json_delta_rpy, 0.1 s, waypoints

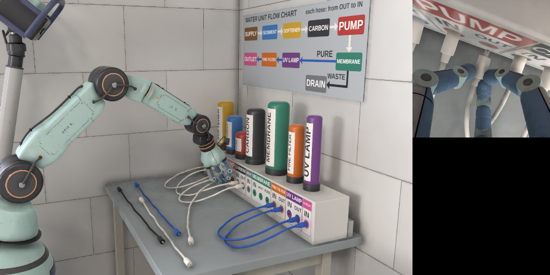R 658 96 55, 45 9 -89, -13 -98 -16, 6, tips 0 -15 145, 5 8 144, -5 7 142. Base. Camera 4 -1270 523, 39 90 -20, 92 -39 0

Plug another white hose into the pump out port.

{"arm": {"position": {"x": 10.8, "y": 0.6, "z": 0.2}, "rotation": {"roll": 0.0, "pitch": -0.1, "yaw": 0.0}, "grip": 0.11, "thumb": {"thumb_x": 0.0, "thumb_y": 24.4, "thumb_z": -14.4}, "index": {"index_x": -23.2, "index_y": -18.0, "index_z": -21.2}, "middle": {"middle_x": 20.1, "middle_y": -15.9, "middle_z": -17.2}}}
